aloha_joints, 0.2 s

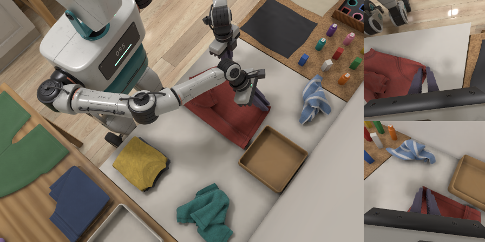R joints 94 -16 -102 47 -108 61 58, 643 158 19, 57 15 -81, 24 -97 0, 13. L joints 99 62 -95 120 -92 84 -129, 432 255 16, 17 -3 -98, 13 99 0, 14. Torso joints 218. Base. Camera 692 -330 1065, -26 25 -93, 85 52 -10
[1.725, 1.084, -1.653, 2.094, -1.614, 1.465, -2.260, 0.11, 1.642, -0.286, -1.777, 0.825, -1.892, 1.064, 1.014, 0.10, 0.218, 0.000, 0.000, 0.000]

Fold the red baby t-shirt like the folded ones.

[1.724, 1.068, -1.655, 2.101, -1.621, 1.471, -2.238, 0.05, 1.642, -0.273, -1.773, 0.832, -1.884, 1.066, 1.004, 0.05, 0.217, 0.000, 0.000, 0.000]
